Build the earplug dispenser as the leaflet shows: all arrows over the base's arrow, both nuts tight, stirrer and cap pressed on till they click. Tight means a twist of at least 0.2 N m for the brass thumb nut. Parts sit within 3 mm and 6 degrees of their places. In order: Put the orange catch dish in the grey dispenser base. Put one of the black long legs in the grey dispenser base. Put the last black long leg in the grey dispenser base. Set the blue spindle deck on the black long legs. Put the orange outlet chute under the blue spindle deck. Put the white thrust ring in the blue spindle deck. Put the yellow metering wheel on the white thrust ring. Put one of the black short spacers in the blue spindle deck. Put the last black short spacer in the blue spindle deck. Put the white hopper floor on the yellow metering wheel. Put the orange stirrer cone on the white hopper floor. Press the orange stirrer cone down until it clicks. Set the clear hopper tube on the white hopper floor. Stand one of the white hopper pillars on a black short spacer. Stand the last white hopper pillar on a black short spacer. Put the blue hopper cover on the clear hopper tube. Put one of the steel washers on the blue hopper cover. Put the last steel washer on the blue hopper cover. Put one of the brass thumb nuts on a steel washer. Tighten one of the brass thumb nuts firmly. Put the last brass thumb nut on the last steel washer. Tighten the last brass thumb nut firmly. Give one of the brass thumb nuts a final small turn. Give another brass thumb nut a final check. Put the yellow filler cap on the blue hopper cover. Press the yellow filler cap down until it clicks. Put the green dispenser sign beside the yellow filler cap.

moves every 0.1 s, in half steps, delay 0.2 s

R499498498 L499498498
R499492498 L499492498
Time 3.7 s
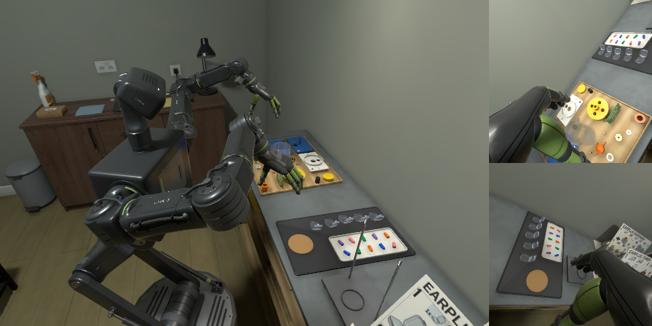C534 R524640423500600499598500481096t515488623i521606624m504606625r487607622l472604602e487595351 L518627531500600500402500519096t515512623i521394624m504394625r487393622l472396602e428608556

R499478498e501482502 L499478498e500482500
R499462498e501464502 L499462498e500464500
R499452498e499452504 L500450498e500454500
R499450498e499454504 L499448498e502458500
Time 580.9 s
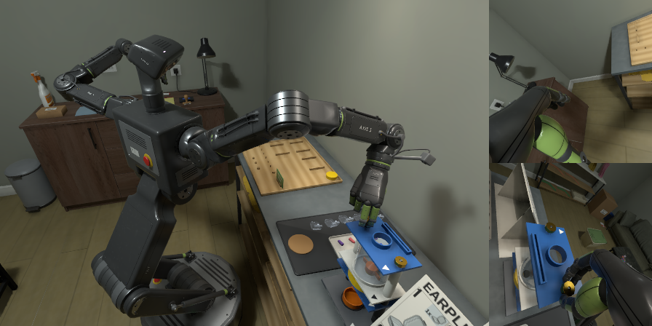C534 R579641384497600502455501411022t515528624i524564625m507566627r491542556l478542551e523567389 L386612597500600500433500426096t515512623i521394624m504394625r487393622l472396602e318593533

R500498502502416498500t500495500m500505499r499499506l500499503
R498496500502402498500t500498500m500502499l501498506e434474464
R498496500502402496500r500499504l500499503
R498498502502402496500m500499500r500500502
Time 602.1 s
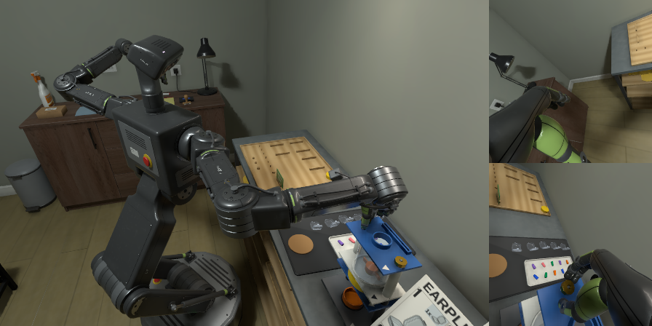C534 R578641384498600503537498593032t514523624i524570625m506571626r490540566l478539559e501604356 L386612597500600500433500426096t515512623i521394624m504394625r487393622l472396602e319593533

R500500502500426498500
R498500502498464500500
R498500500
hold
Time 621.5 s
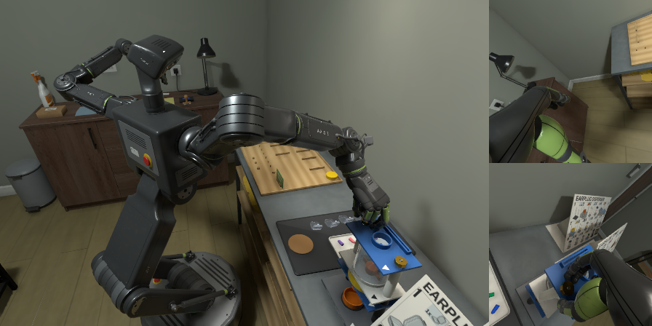C534 R578642385497600503577504436033t515523625i524570626m506571625r490540565l478540559e493565369 L386612597500600500433500426096t515512623i521394624m504394625r487393622l472396602e318593533

R502498502500444496500
hold
R502500502500496500500
hold
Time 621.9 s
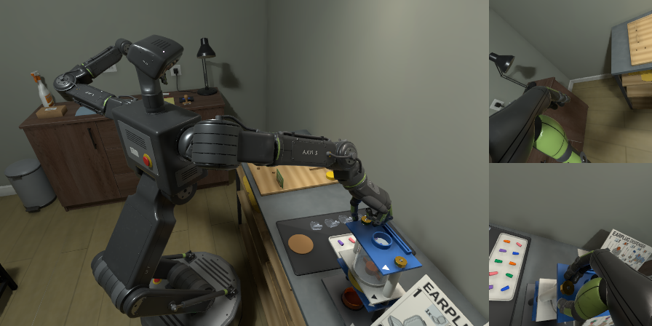C534 R578642385498600503598502481033t515523625i524570626m506571625r490540566l479539560e486571363 L386612597500600500433500426096t515512623i521394624m504394625r487393622l472396602e318593533

hold
hold
hold
R500498500
R500498500
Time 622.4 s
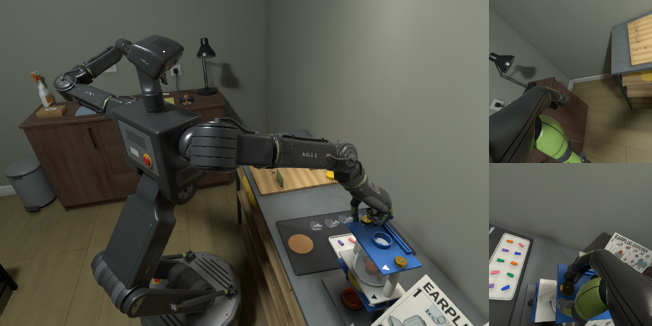C534 R578642385498600503598503481033t515523625i524570626m506571625r490540566l479539560e486571363 L386612597500600500433500426096t515512623i521394624m504394625r487393622l472396602e318593533

hold
hold
R500500502500504500500t500507500i500494500m500495500
R502500502500510500500
R502498502498518502500i500493500m500495500
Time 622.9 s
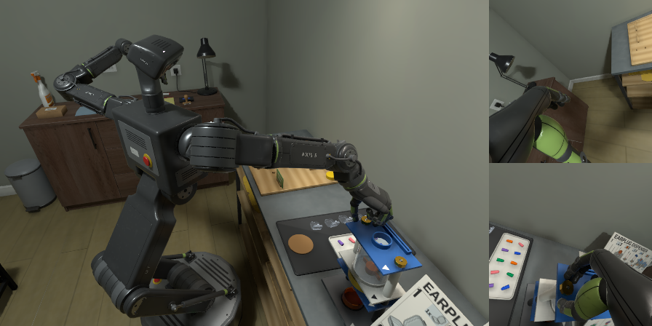C534 R578642384498600503598502479027t515526625i524567626m506568625r490540566l479539560e486571363 L386612597500600500433500426096t515512623i521394624m504394625r487393622l472396602e318593533

R502498502498528502500t500506499i500498499m500495500
R502500502498534500500t500505499m500495500
R500500502500536500500t500501499m500495500
R500498504500538502500t501501500i500499500m500499500
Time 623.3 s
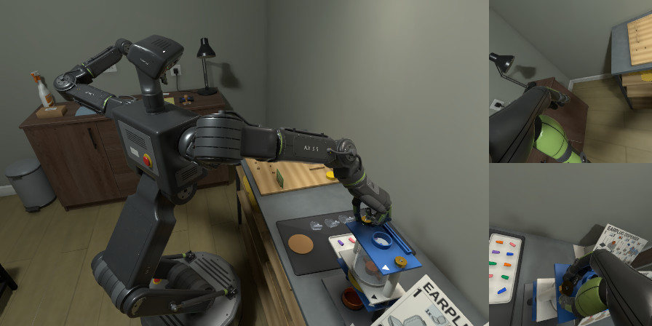C534 R578642384498600502592503461019t514530625i524565625m506563626r490540566l479539560e489567366 L386612597500600500433500426096t515512623i521394624m504394625r487393622l472396602e318593533

R502500504500540502500t502513496i499493498m500494497r500500499l500500498
R502500504498538502500t504525491i498487496m500488494r500500497l500500497
R502500502498538502500t505533486i497484495m499484492
R502498502500538500500t505525491i498489497m499487494r500500497l501500497
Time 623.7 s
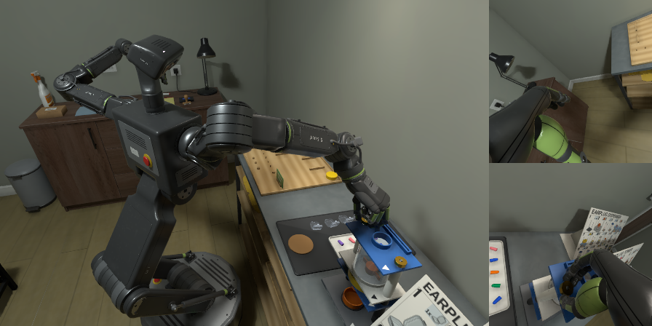C534 R578642384498600503577504437018t513530624i524563625m506563626r490540565l479539558e494564370 L386612597500600500433500426096t515512623i521394624m504394625r487393622l472396602e318593533

R502498502500538500500t505522492i498490497m499489495r500500497
R502498500498538502500l501501497
R502498500498538502500t507525491i498488496m500488495r500500497
R502498500500528502500t508528489i497487496m500486494r500500497l500500498
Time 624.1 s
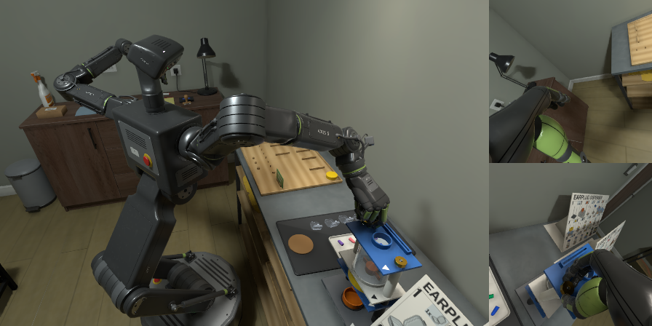C534 R578642385498600503557503418016t512532624i524563625m505562625r490540561l479539555e501563374 L386612597500600500433500426096t515512623i521394624m504394625r487393622l472396602e318593533

R500498500500518502500t509531487i497486495m500485493l500500498
R500498500500514500500r500501497
R500500500500514500500l500501498
R500498500500496500500t510531487
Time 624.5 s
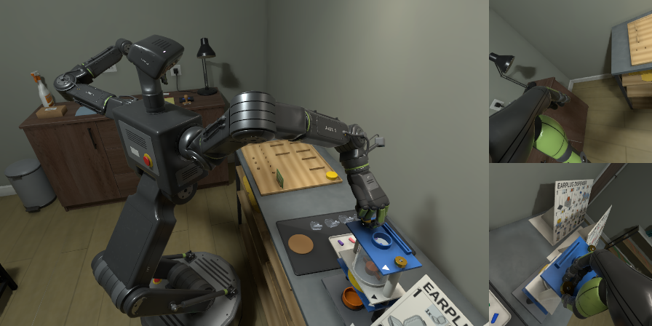C534 R578642385498600503542503409015t512532624i525562625m506562625r491540558l479540553e504562376 L386612597500600500433500426096t515512623i521394624m504394625r487393622l472396602e318593533

hold
Rr499501499l500501499
hold
hold
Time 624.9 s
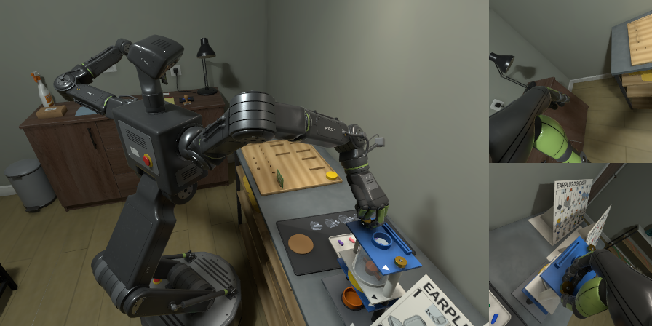C534 R578642385498600503544503410015t513532624i525562625m506562625r490541556l478541551e504563376 L386612597500600500433500426096t515512623i521394624m504394625r487393622l472396602e318593533

R502498502500514502500i496485495r500502499l500501500
R502500502500526502500
R500500502498520500500
hold
hold
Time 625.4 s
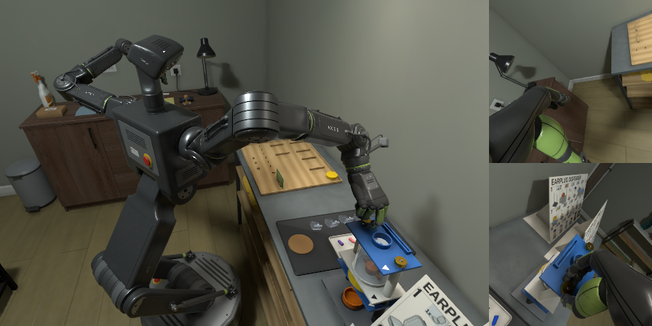C534 R578642385498600503534503406015t513532624i524562625m506562625r490543556l478542551e506563377 L386612597500600500433500426096t515512623i521394624m504394625r487393622l472396602e318593533

hold
R500500500500514502500t510536482i497482492m499482491
R500500500500526502500t510537481i497481492
R500498500500520502500
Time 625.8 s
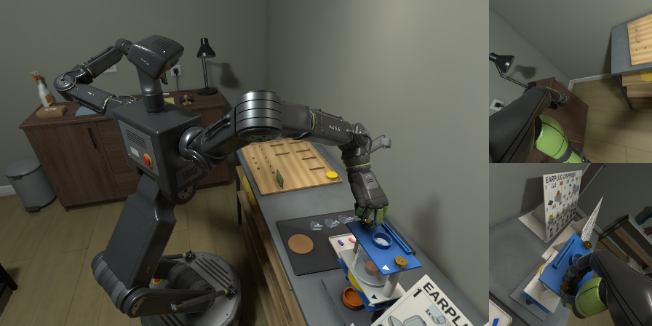C534 R578642385498600502532503405015t513532624i524563625m506562625r490543556l478542551e507563378 L386612597500600500433500426096t515512623i521394624m504394625r487393622l472396602e318593533

Rt510537481
Ri495481492
hold
R502498500500504500500
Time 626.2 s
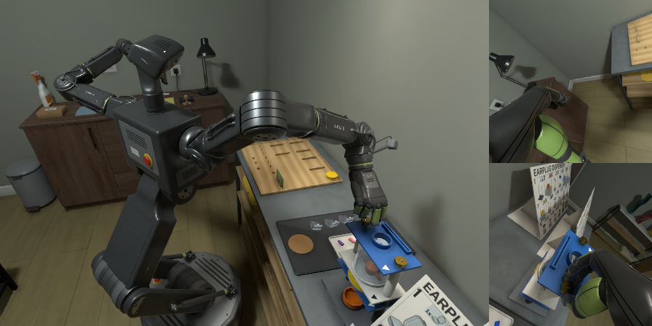C534 R578642385497600503521503402013t514533624i526562625m504561624r490543556l478542551e509563379 L386612597500600500433500426096t515512623i521394624m504394625r487393622l472396602e318593533

R502498500500514500500
R500498500500524500500
R500500500500518500500
hold
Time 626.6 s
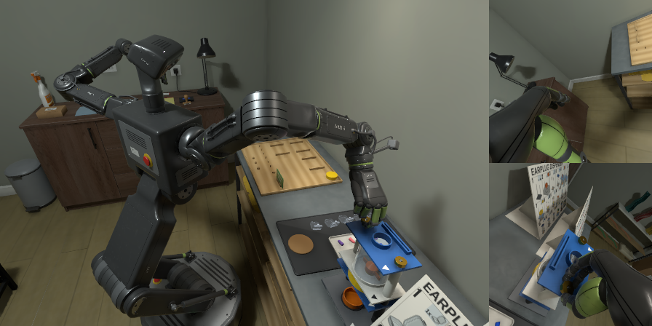C534 R578642385498600503515503401014t514533624i525562625m504561624r490543556l478542551e511564380 L386612597500600500433500426096t515512623i521394624m504394625r487393622l472396602e318593533

hold
R500498500500514502500
R502498500500524502500
R502500500500518502500i496479491
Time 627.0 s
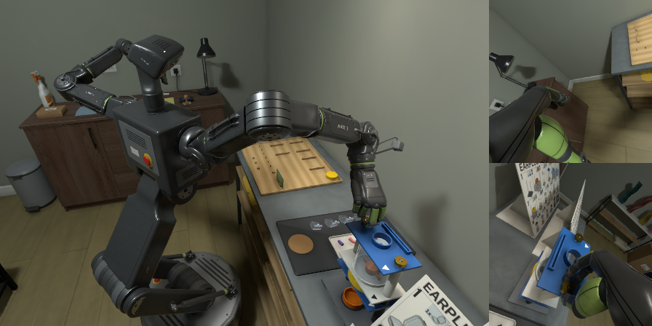C534 R578642385498600503506503400014t514533624i525563625m504561624r490543556l478542551e512564381 L386612597500600500433500426096t515512623i521394624m504394625r487393622l472396602e318593533

R500498500500508500500
hold
hold
R502498500500508500500
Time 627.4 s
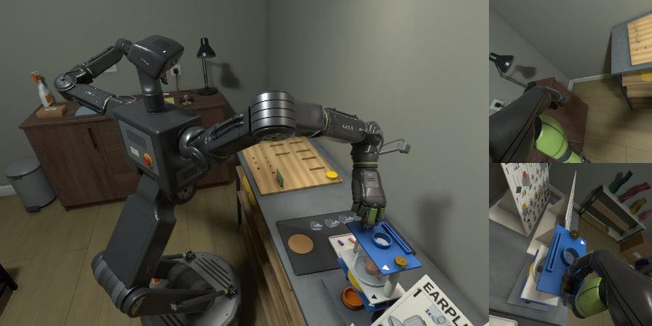C534 R578642385498600503498503400013t514533624i526562625m504561624r490543556l478542551e514565382 L386612597500600500433500426096t515512623i521394624m504394625r487393622l472396602e318593533

R502498500500516500500
R502498500500520500500
R502500500500520502500
R500498500500520502500
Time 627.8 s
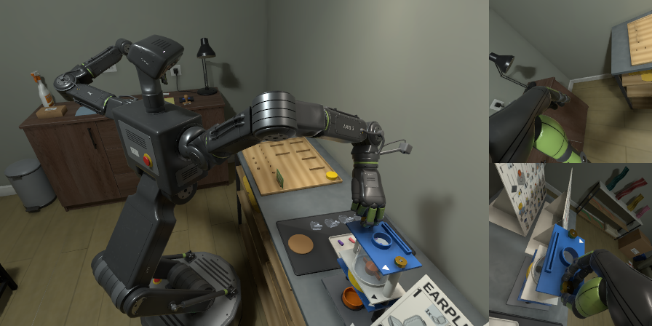C534 R578642385498600503491503400013t513533624i526562625m504561624r490543556l478542551e516565383 L386612597500600500433500426096t515512623i521394624m504394625r487393622l472396602e318593533

R500498500500520500500
R500500500498520500500t512537481i494479491m501482491
R500498500500518502500
R500498500500514502500
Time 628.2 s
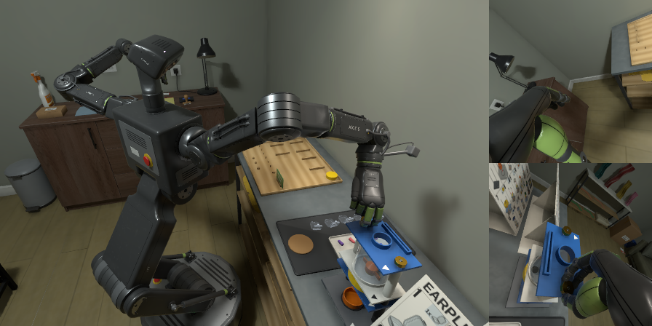C534 R578642385498600503477502403013t512533623i526561625m504561624r490543556l478542551e518566384 L386612597500600500433500426096t515512623i521394624m504394625r487393622l472396602e318593533

R500498500500510500500
R500498500500508500500
R500498500500500500500
hold
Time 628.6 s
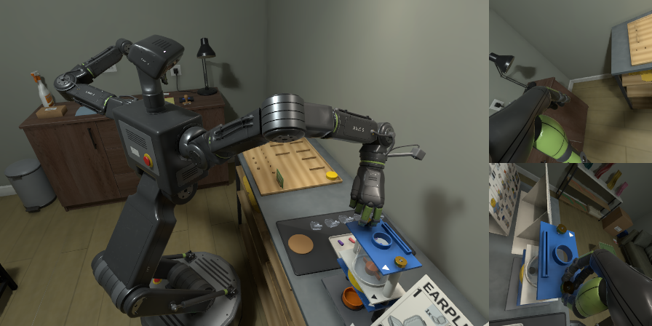C534 R579642385497600503469502405012t512533623i526561625m502560624r490543556l478542551e520567385 L386612597500600500433500426096t515512623i521394624m504394625r487393622l472396602e318593533

Rt514537481i494478490m503483491
hold
hold
R500498500500502500500
R500498500500510500500
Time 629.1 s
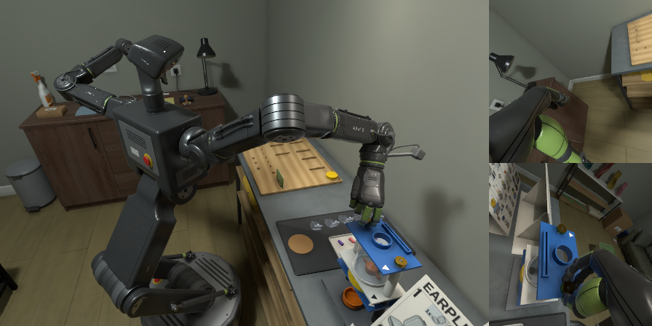C534 R579642385497600503470502405013t513533624i526561625m502560624r490543556l478542551e520567385 L386612597500600500433500426096t515512623i521394624m504394625r487393622l472396602e318593533

R500498502500516500500
hold
hold
hold
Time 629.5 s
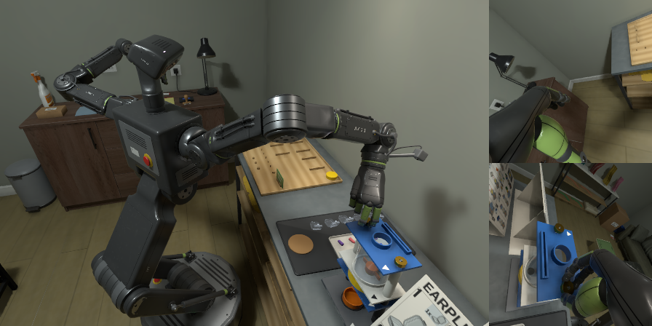C534 R579642385498600502464501407013t514533624i525561625m502560624r490543556l478542551e521568385 L386612597500600500433500426096t515512623i521394624m504394625r487393622l472396602e318593533

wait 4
Rt506520493i497489496m502490495
Rt499500500i500499500m500499500
Rt500498500i500502500m500502500
Rt501496500i500504500m499504500
Rt502491500i500509500m500509500r500499502l500499501
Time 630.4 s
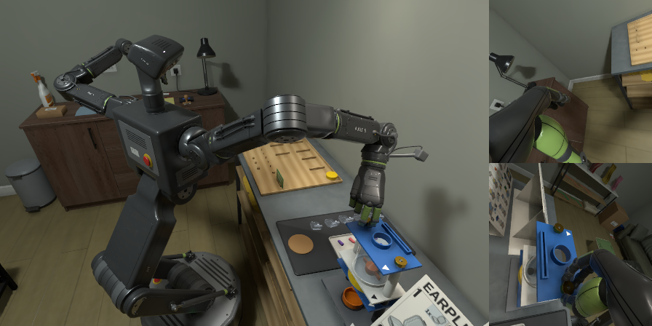C534 R579642385498600503464502407016t512531624i526563625m502562625r490543556l478542551e521568385 L386612597500600500433500426096t515512623i521394624m504394625r487393622l472396602e318593533

R500498502500502500500t502491500i499509500m501510500r500496503l501497503
Rt501494500i498506500m503506500r500499505l500499504
Rt501499500i498500500m503501500r500499504l501498504
Rm503499500r500500507l501499506
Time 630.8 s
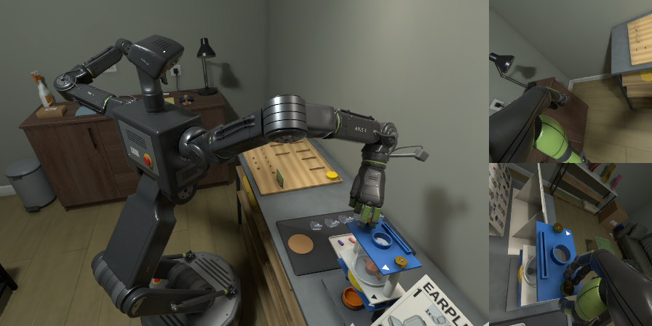C534 R579642385498600503463502407035t515522624i525572625m503571625r490540559l478540553e521568385 L386612597500600500433500426096t515512623i521394624m504394625r487393622l472396602e318593533

Rr500499505l501499504
Rr500500504l500500503
hold
Rr500500501l500500501
